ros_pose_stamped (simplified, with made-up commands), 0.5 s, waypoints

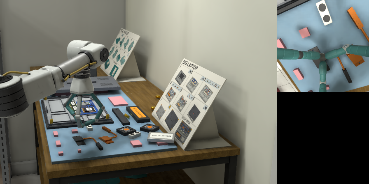R 492 -321 34, 0 -1 -100, 60 -80 1, 12, tips 0 -13 167, 11 6 167, -11 6 167. Base. Camera 255 -1649 553, 31 91 -27, 95 -32 1
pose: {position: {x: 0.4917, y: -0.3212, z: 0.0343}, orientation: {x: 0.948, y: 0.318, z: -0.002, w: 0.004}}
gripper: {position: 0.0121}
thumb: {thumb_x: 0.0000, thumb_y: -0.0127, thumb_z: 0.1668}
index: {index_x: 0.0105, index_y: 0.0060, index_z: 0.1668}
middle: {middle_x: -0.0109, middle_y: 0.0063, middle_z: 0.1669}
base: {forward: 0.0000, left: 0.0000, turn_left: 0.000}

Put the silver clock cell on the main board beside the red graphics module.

pose: {position: {x: 0.5496, y: -0.1310, z: 0.0346}, orientation: {x: 0.820, y: 0.573, z: 0.003, w: 0.000}}
gripper: {position: 0.0000}
thumb: {thumb_x: 0.0000, thumb_y: -0.0102, thumb_z: 0.1649}
index: {index_x: 0.0071, index_y: 0.0042, index_z: 0.1654}
middle: {middle_x: -0.0089, middle_y: 0.0033, middle_z: 0.1649}
base: {forward: 0.0001, left: -0.0001, turn_left: 0.000}
